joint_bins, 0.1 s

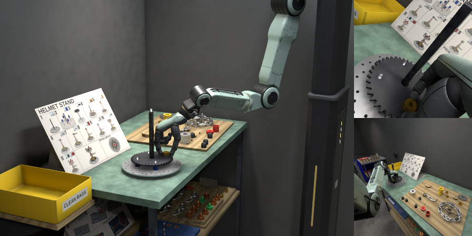R joints -61 10 94 -22 -71 43, 402 475 68, 1 9 -100, 93 36 4, 13, tips 19 33 149, 20 79 151, 8 52 89, -13 48 80. Torso joints 777. Camera -607 2163 763, 48 -84 -27, -87 -49 0

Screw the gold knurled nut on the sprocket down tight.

126 129 127 122 124 138 13 128 128 128 128 127 128 128 128 128 128 128 128 128
